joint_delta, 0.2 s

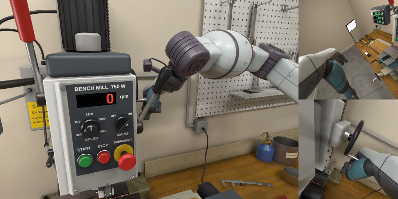R joints 54 115 -9 116 80 -98 109, 522 -645 369, 13 0 -99, 0 -100 0, 0, tips 47 78 128, 30 53 78, 8 50 80. L joints 155 22 -72 102 89 -107 79, 598 -72 559, 0 0 -100, -100 0 0, 119, tips 21 13 152, 30 -130 154, 6 -130 154. Torso joints 351. Camera 720 -130 599, -34 -90 -27, -94 35 0

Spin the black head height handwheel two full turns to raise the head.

R479524548482526484483500t499502499i500499502m500499500 L500501500502500500501500
